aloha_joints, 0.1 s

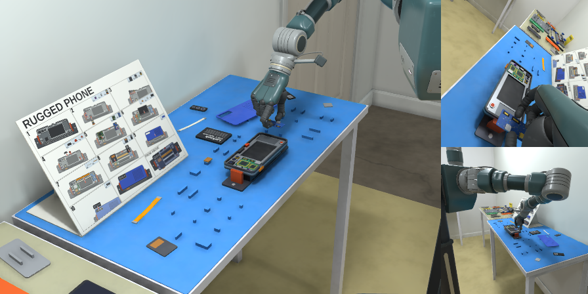R joints 83 76 -112 127 73 -31 -4, 386 -159 67, 0 1 -100, 53 85 1, 13, tips 18 27 107, 18 65 108, 6 45 63, -10 43 56, -22 42 50. Torso joints 701. Base. Camera 423 1212 799, 6 -86 -50, -100 -6 -3
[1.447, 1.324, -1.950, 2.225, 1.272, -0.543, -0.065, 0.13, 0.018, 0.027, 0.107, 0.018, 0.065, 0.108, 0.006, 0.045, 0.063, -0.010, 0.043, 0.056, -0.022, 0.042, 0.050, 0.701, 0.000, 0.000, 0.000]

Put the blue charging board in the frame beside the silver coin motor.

[1.416, 1.213, -1.960, 2.169, 1.179, -0.510, 0.035, 0.00, 0.018, 0.035, 0.103, 0.019, 0.056, 0.104, 0.006, 0.045, 0.063, -0.010, 0.044, 0.055, -0.022, 0.042, 0.051, 0.701, 0.000, 0.000, 0.000]
